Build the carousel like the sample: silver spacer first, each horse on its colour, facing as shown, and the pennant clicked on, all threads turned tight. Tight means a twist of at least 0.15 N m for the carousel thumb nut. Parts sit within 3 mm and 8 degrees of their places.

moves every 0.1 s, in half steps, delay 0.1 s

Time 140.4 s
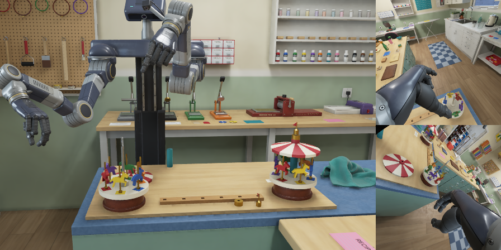C512 R380566511499599486591495459025t515527624i524567625m506567625r490541566l479539559e393555576 L470508498452588496492500600066t515509624i515398625m506457574r490459566l479461560e496523575

R580508547502504498500e535552535 L541572492499516484500i500511500
R587510553504506498500e524558546 L543582492498518482500t500493499i500510499
R589510556506508495500e526552548 L543586492498520480500t500488500i500510500
R589510556505512494500 L541586492498520480500t500485499i501513499m500500499r500500499l500500499
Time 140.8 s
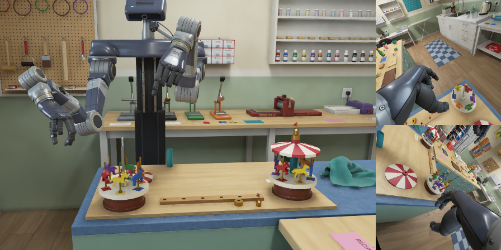C512 R395568519499599487590495456041t515519624i524575625m506575625r490541566l479539559e401566584 L478522496462593500503501600044t515495624i515415625m506457574r490459566l479461560e501531576

R589510556507514493500 L541584492498520482500t500498500i500503500m500499500r500501500
R589510556510516495500 L541580492498518482500t500499500i500504500m500500501
R587510557510516495500 L538570493499516484500i500498500m500500501
R587510557507516493500 L528552496499512488500i500498500
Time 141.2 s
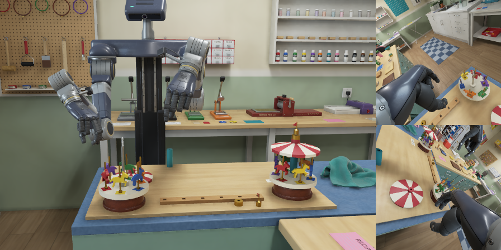C512 R418571533502600493584495445041t515519624i524575625m506575625r490541566l479539559e410576595 L488543493478597504520500598030t515485624i515425625m506456574r491460566l479461559e506540578

R587510559507514493500 L516534499499508492500
R585510559507514493500 L508516501498504496500
R585510557509516493500
R587510557509516493500
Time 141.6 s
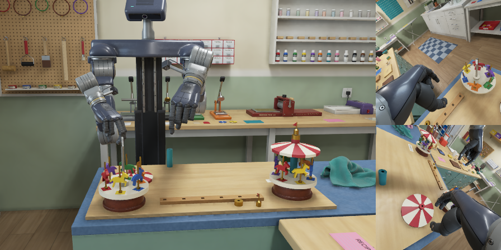C512 R437574546506600498576494436041t515519624i524575625m506575625r490541566l479539559e416582607 L492550493483598504526500597030t515485624i515422625m506456575r491460566l479461559e508543579

R587510557507516493500
R587510557507516493500
R587510557507516493500
R587510557507516493500
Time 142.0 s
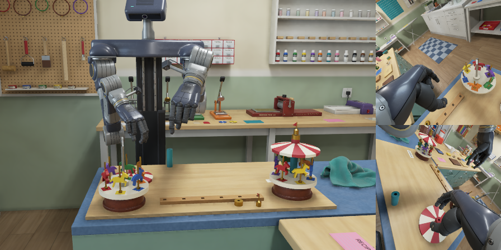C512 R457576558510599503568495427041t515519624i524575625m506575625r490541566l479539559e418586618 L492550493483598504525500597030t515485624i515422625m506456575r491460566l479461559e508543579

R585510557507516493500
R581514557508514495500
R573520554506510495500
R558524545
